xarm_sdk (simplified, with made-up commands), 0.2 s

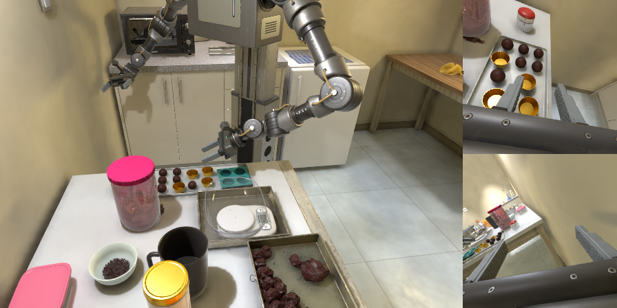R 317 -545 155, 82 57 -7, 54 -81 -23, 110. L 378 159 97, 56 -65 -51, -69 -71 13, 52. Base. Camera 1024 855 711, -63 -55 -54, -66 75 1
right.set_servo_cartesian([317.4, -545.0, 155.0, -107.1, -76.3, -38.8])
right.set_gripper_position(850)
left.set_servo_cartesian([377.9, 159.0, 97.2, 166.1, -58.0, -32.6])
left.set_gripper_position(398)
base.move(0.0, 0.0, 0.0)

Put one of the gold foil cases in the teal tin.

right.set_servo_cartesian([317.5, -545.0, 155.0, -107.1, -76.3, -38.8])
left.set_servo_cartesian([388.9, 174.3, 85.0, 170.0, -53.0, -26.8])
